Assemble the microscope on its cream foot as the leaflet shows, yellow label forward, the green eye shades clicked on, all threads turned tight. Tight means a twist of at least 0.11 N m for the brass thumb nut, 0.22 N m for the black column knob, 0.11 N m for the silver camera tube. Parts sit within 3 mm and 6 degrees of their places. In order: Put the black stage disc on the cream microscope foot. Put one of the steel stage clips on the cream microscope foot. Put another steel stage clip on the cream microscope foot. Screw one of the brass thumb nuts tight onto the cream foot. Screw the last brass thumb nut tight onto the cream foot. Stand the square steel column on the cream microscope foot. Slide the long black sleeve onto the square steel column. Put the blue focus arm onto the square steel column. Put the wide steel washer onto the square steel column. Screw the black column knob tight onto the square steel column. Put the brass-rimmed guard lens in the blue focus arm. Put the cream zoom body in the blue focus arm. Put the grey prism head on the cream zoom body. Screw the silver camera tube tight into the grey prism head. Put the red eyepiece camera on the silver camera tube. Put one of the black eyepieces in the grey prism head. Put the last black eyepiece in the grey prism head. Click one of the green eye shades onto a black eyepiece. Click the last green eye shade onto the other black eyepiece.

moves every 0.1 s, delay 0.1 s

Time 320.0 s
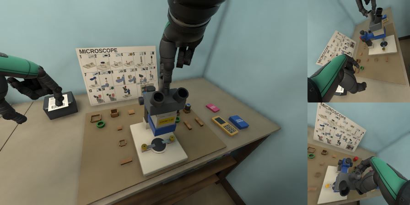C538 R510534314498600502517499599022t515528624i524566625m506564625r490543556l478541551e592496281 L442547298497600500442499418035t515487624i515420626m506456574r490460566l479461559e377525217 E486526

R499499499500543500500t501504500i500498500m500498500l500500501
R499499499500532500500t500499500i500501500m500501500
R499500499500518500500t500499500i500502500m500501500l500499500
Rt501499500i500502500m500502500
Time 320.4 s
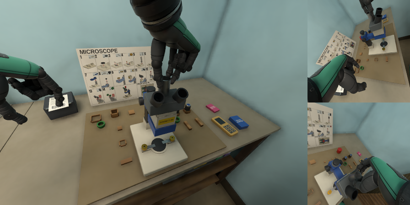C538 R510535314498600502572500570024t514527624i524567625m507565625r490543556l478541552e576488282 L442547298498600500442499418035t515487624i515420626m506456574r490460566l479461559e377526217 E486526

Rt501498500i500502500m500502500
Rt500498500
R500500499500498499500t500499500m500501499
R501500499500489499500
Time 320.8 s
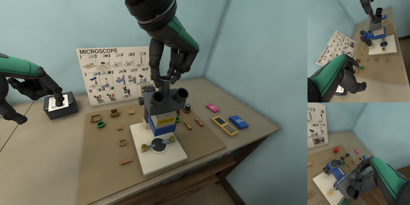C538 R509535314498600502575500566029t515524624i524569625m506568625r490543556l478540551e575488282 L442547298498600500442499418035t515487624i515420626m506456574r490460566l479461559e377526217 E486526

R501500499500477500500e518506497
R501499499500463500500
R501499498500452499500
R502499498501446499500e546528496
